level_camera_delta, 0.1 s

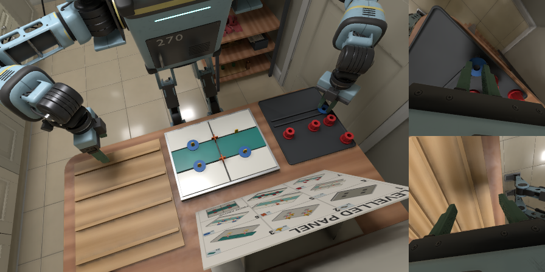R -351 595 320, 1 100 -1, -30 1 95, 81. L 376 673 491, 0 100 -1, 74 0 -68, 20. Base. Camera 701, -6 86 50, 100 7 0

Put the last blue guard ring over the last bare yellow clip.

R500500500 L500494500500500500529 B500500500
